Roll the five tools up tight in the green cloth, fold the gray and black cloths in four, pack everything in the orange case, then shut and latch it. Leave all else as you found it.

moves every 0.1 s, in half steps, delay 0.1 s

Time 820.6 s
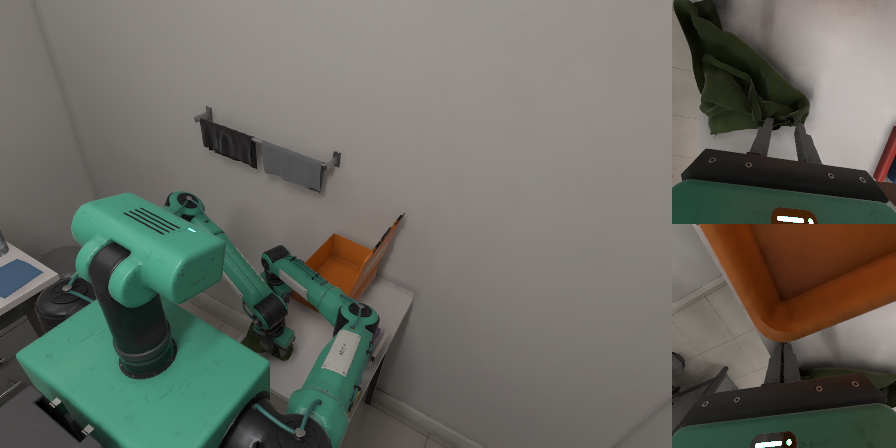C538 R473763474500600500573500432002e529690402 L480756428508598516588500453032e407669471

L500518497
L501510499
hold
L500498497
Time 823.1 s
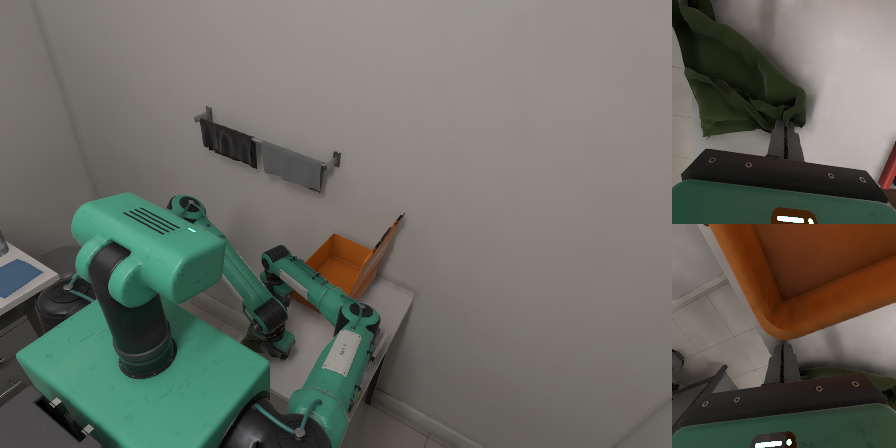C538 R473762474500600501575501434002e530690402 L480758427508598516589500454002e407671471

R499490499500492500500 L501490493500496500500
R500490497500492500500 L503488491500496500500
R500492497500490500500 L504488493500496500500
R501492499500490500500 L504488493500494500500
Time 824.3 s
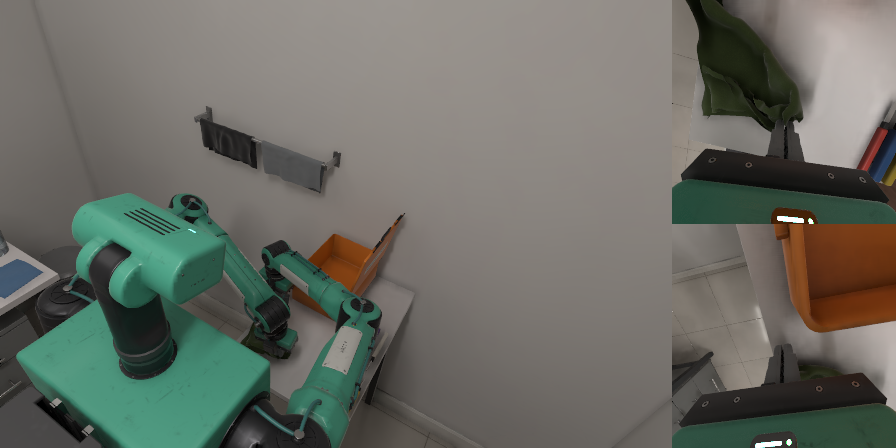C538 R473758474500600500587500451002e530686403 L482752424508598516593498464002e409669470

R501492499500490500500 L503490491499496499500
R501492499500490500500 L501490493500496500500
R499492499500492500500 L501488493501496499500
R499492499500492500500 L504490493501496499500
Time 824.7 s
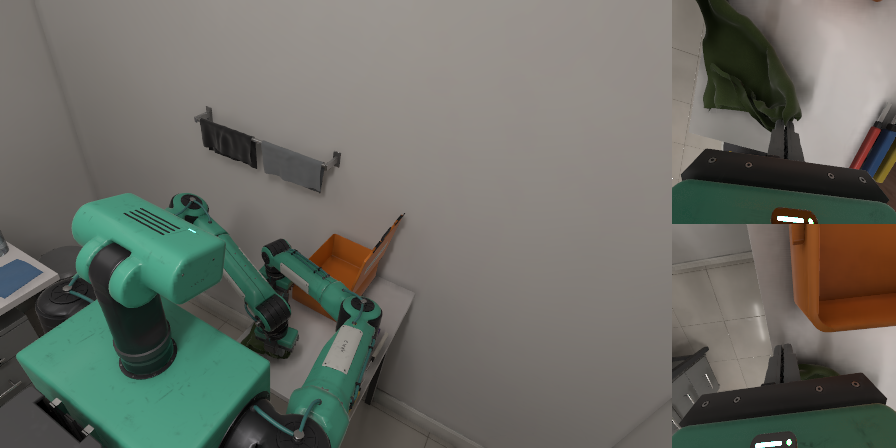C538 R473757474500600500590500457002e530686403 L483750423508598515594497467002e410669470

R500494497500492500500 L504494490500496500500
R500496497 L505496489500496500500
R500496497501496501500 L507498487500496500500
L507498487
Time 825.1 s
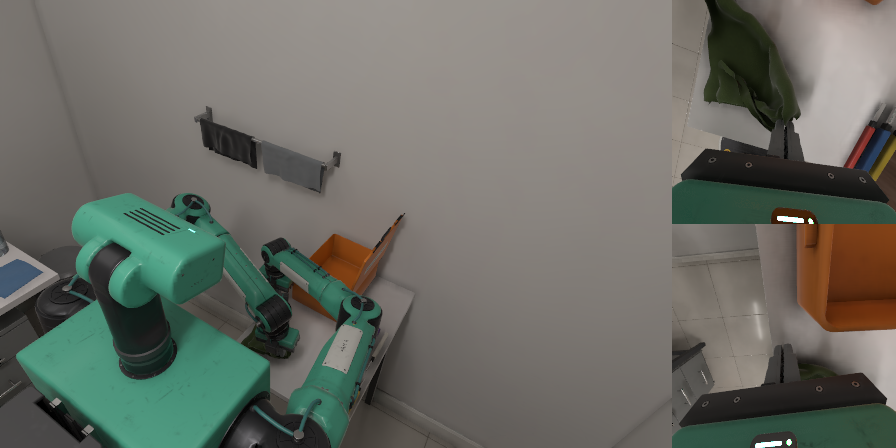C538 R472756475500600499592500462002e530685403 L483748421509598516595496470002e412669470

R501498499500496500500 L507498487499496499500
R499498499500496500500 L505498489
R499498499500496500500 L505500489500498500500
R499496499501496499500 L505500489500496500500
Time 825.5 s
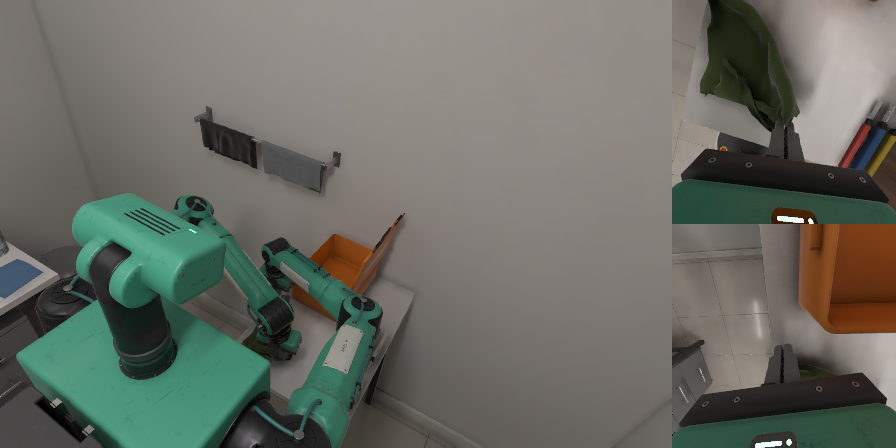C538 R472756475499600500594501465002e530685403 L485748419509598515596496472002e414669469

R500496497501496499500 L507498487
R500496497500496500500 L507498487501498499500
R500498497500496500500 L505498489501496499500
R499498499500496500500 L505498489500496500500
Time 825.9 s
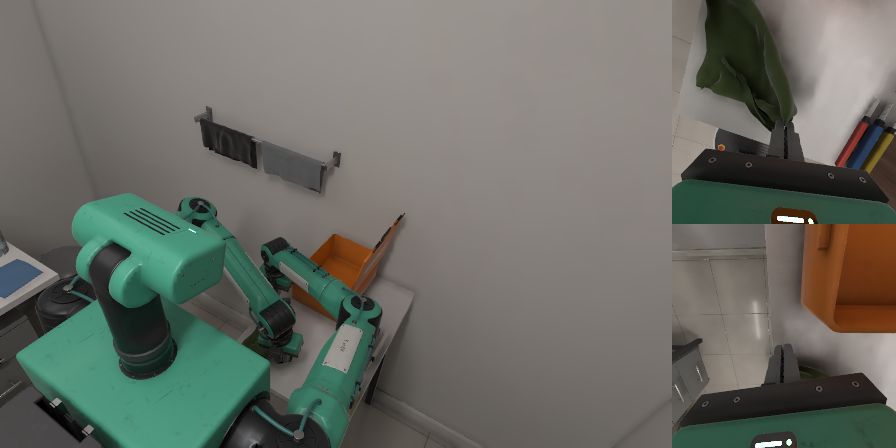C538 R472755475500600500595500467002e530685403 L486748417509598515597495474002e416670468

R499498499500496500500 L505498489500496500500
R500496497500496500500 L504498487
R500496497500496500500 L504498487500498500500
R500498497500496500500 L505498489499496499500
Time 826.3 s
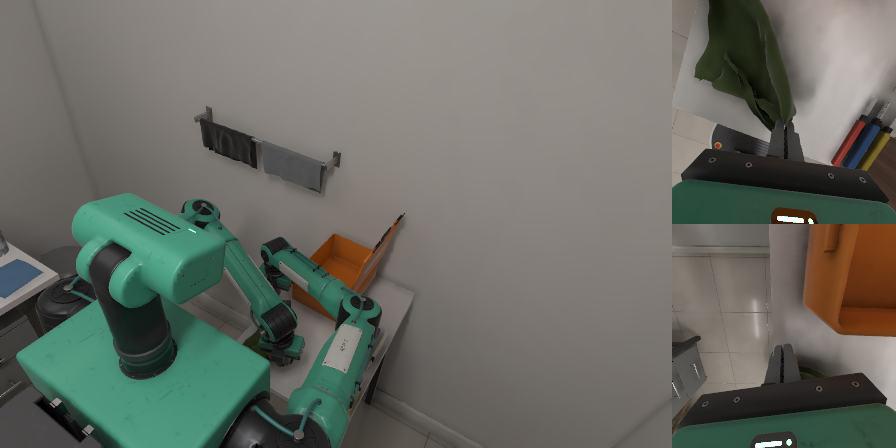C538 R472755475500600500596500470002e530685403 L487748415509598516597495477002e419671468

R499498499500496500500 L505500489
R499498499500496500500 L505500489500498500500
R500496497500496500500 L507498487500496500500
R500496497500494500500 L507498487
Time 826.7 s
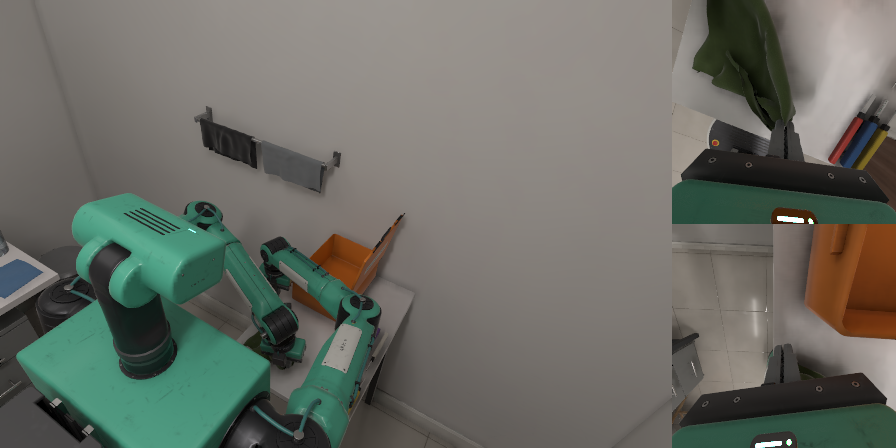C538 R472755475500600500596500473002e529685403 L488748413509598515598495479002e420672467

L505498489500496500500
R499498499501496501500 L505498489
R499498499501496501500 L505498489501498499500
R500496497500496500500 L507498487501496499500
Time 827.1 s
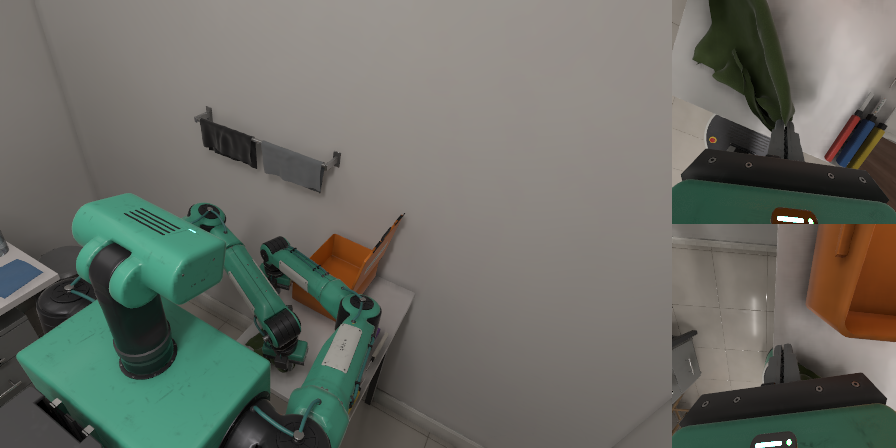C538 R472755475499600500597501477002e529685403 L490748410508598515598495482002e423673466

R500496497500496500500 L505498486
R499498499500496500500 L504498487499498499500
R499498499500496500500 L505500489499496499500
R499498499501496499500 L505500489500496500500
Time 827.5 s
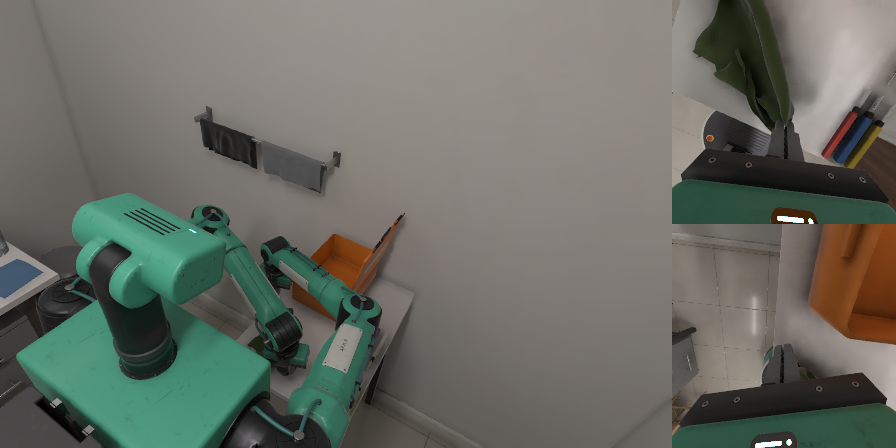C538 R472755475499600500598501480002e529684404 L491748408509598515599494484002e425674465

R499496499501496499500 L505498489500496500500
R500496497500496500500 L505498489
R500496497500496500500 L505498489500498500500
R499498499500496500500 L505498489500496500500
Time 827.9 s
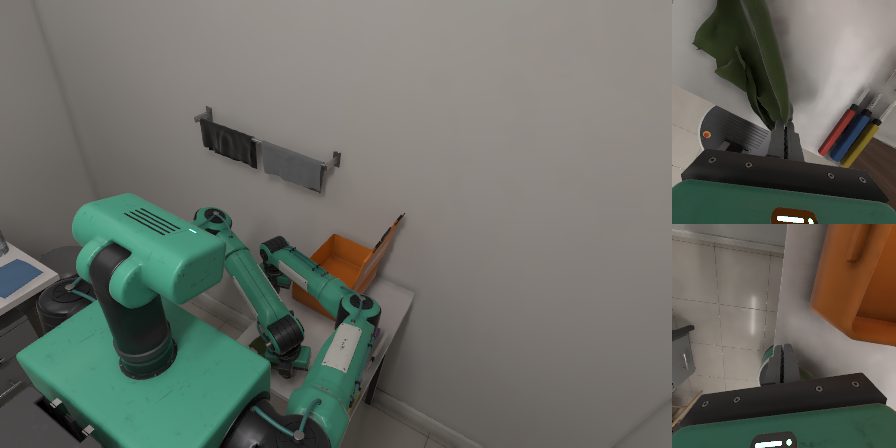C538 R471754475500600500598500483002e529684404 L492748406509598515599493487002e427674464

R499498499500496500500 L505498489
R499498499500496500500 L505500489501496499500
R499496499500496500500 L505500489
R500496497500496500500 L504498487499498499500
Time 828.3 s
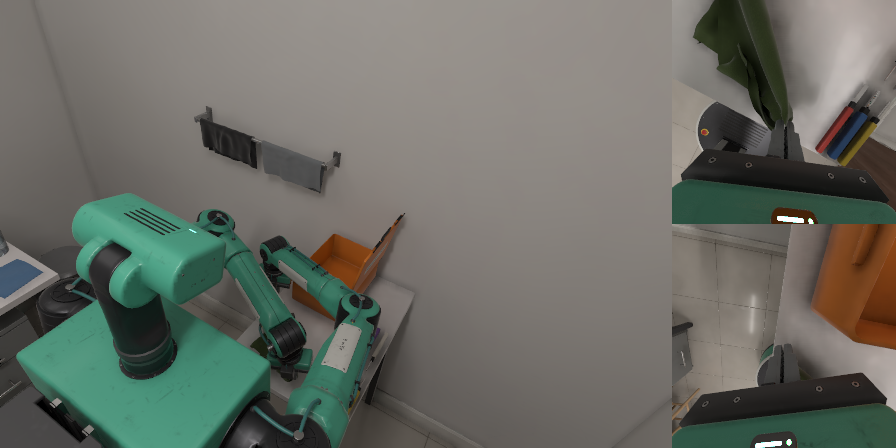C538 R471754475500600500599500486002e529684404 L494748404509598516599493489002e430675463

R500498497500496500500 L505498486499496499500
R499498499500496500500 L507498487500496500500
R499498499500496500500 L505498489
R499496499501496501500 L505498489500498500500
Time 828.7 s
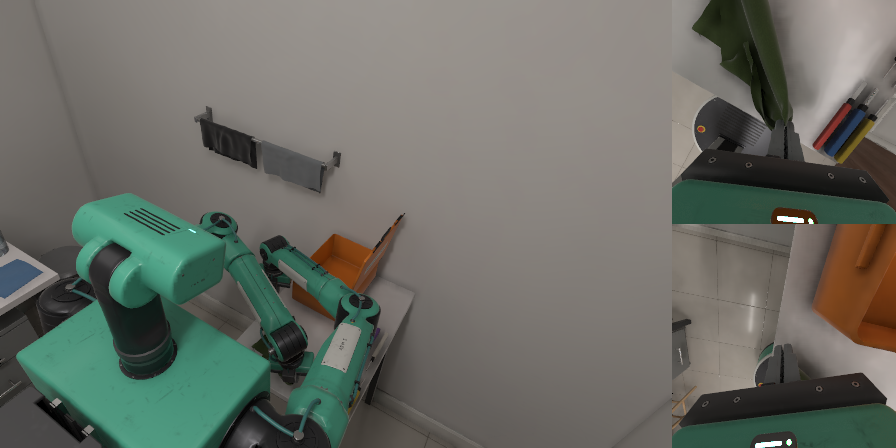C538 R471754475500600500599500489002e529684404 L495748402509598516599493492002e432676461

R499496499501496501500 L505498489499496499500
R499496499500496500500 L507498487499496499500
R499498499501496499500 L507498487500496500500
R499498499501494499500 L504498487
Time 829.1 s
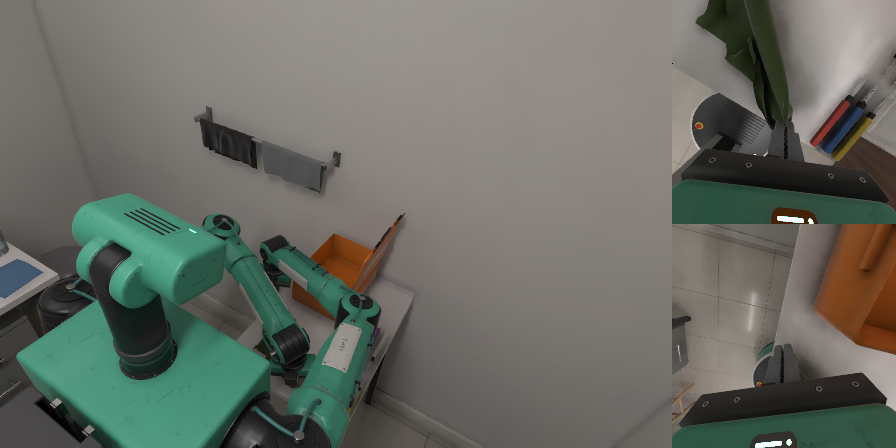C538 R471754475499600500600501492002e529684404 L496748399509598515600492494002e434677460

L504498487500498497500
R499496501500496500500 L507498487500496497500
L507498487
R499496499501496501500 L505498486500498500500
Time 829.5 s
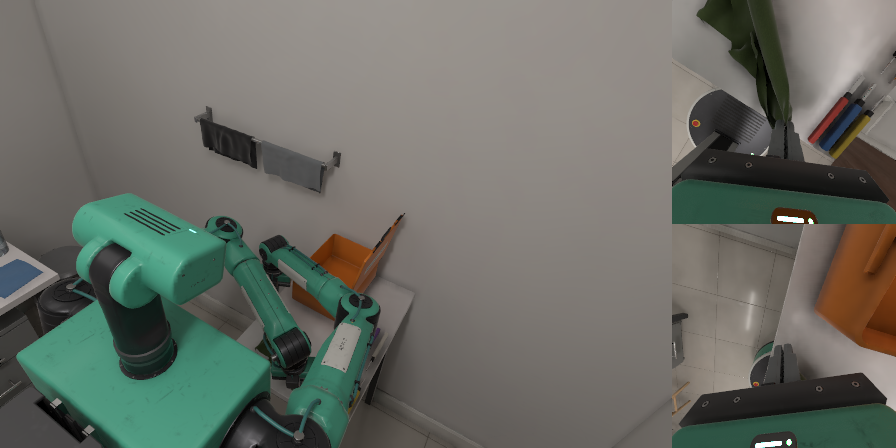C538 R471754475500600500600500495002e528684404 L497748397509598516600492497002e436678459

R499498499501496501500 L507498484499498499500
R499498499500500500500 L499498499500500500500
hold
R499498501
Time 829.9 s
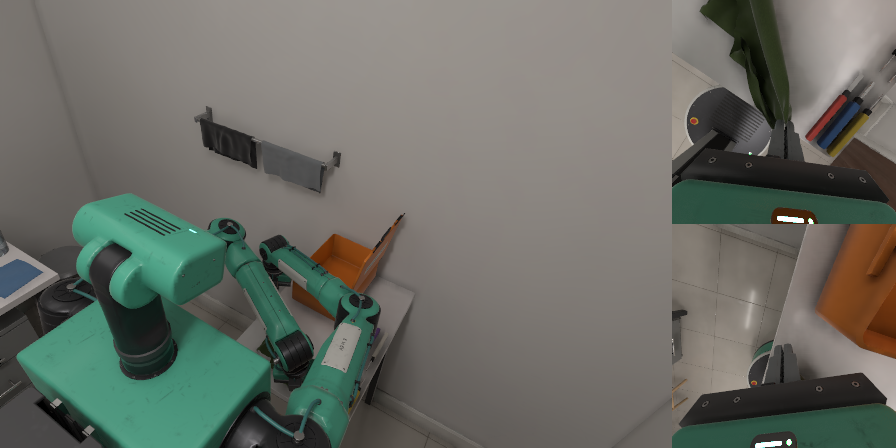C538 R471754475500600499600500497002e529684404 L498748397508598517600492498002e437678458

hold
hold
hold
R500508500503494500500 L514512503496496499500
R500516500503488500500 L528524508494490497500
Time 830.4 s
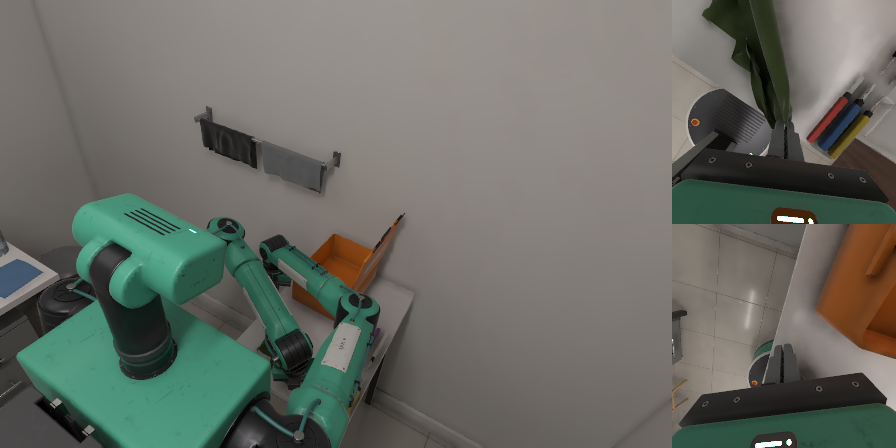C538 R471754475500600499600500497002e528684404 L498748397508598517600492498002e437678458

R500520500503488500500 L536530509497486497500
R500520500503488500500 L533528509497488497500
R500516500501490501500 L524524507497492497500
R500514500501492501500 L514522503499494499500
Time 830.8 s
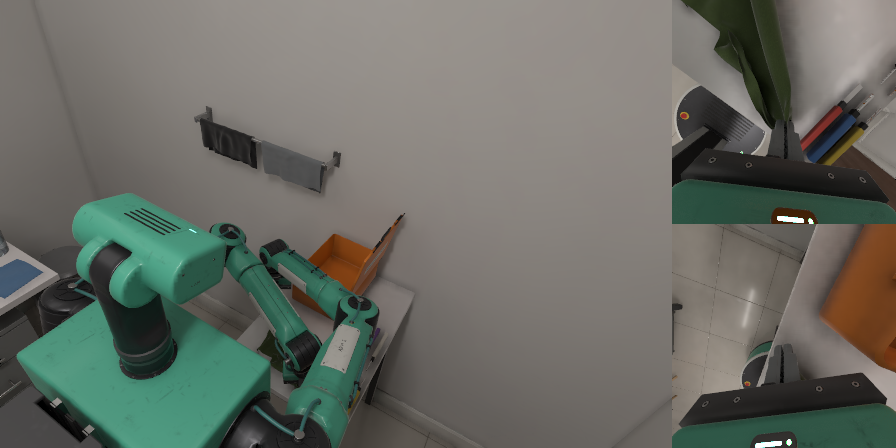C538 R471758475500600500600500506002e528686404 L504754400508599515599491507002e438682457

R499514499501492501500 L508520500500496497500
R499514499500494500513 L507518498500496497513
R500508500501496499500 L503512497
hold
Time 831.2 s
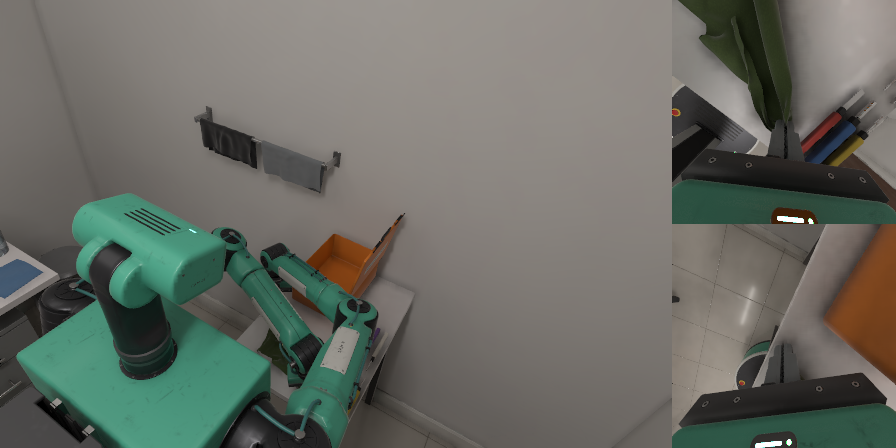C538 R471762475500600500599500511008e528688403 L507759401508599515599490511011e438685456

L500500500
R499498499500500500515 L500498500500500500515
hold
R500494497500500500503 L499496499500500500503
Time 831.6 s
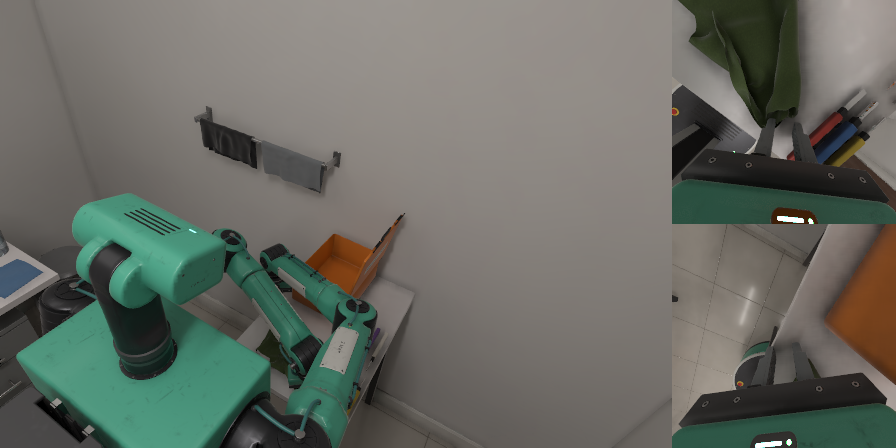C538 R471762475500600501599500512030e527688403 L507760401508599514599490511030e438685456

R508474491500504500500 L496482496500506500500
R514452486500506500504 L493466490501512501503
R518442484501508501500 L491458489503514503500
R519442483500508500503e532470495 L491458489502516504504
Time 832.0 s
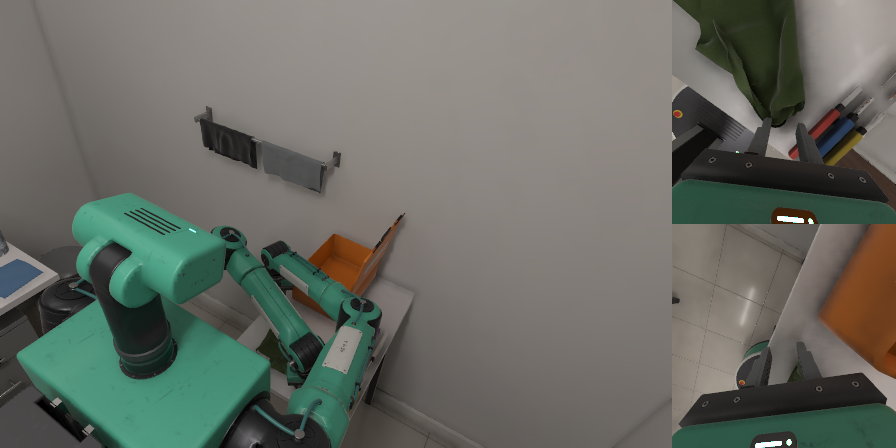C538 R473757474500600501600500510037e531686403 L506756400509599514599490507036e438683456

R518444484500508500500e528468497 L491458489500516503500
R519446483499508501500 L489460492501514501500
R536462474500506503500 L476474496501514501500
R554478466502504504500 L463488501501512501500
